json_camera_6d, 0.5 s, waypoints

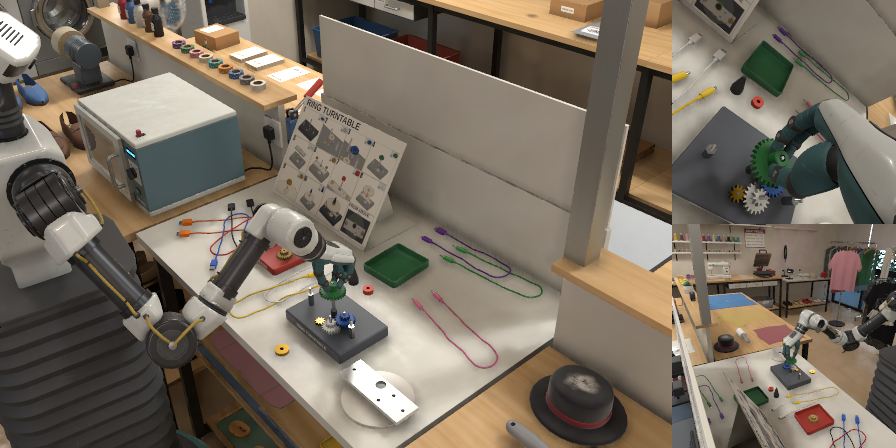R -8 130 1564, 4 84 55, 76 -39 53, 11, tips 16 34 124, 24 59 125, 7 60 125, -10 42 56, -22 41 51. Camera 1955, -5 -83 -55
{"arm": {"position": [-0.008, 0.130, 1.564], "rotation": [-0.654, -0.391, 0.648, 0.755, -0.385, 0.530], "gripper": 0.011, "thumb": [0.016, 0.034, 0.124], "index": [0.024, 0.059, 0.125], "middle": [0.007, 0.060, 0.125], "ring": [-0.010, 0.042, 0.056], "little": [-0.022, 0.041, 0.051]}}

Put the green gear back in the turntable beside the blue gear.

{"arm": {"position": [-0.008, 0.141, 1.571], "rotation": [-0.647, -0.394, 0.653, 0.762, -0.378, 0.526], "gripper": 0.000, "thumb": [0.016, 0.046, 0.121], "index": [0.023, 0.053, 0.123], "middle": [0.006, 0.054, 0.122], "ring": [-0.010, 0.042, 0.057], "little": [-0.021, 0.041, 0.052]}}
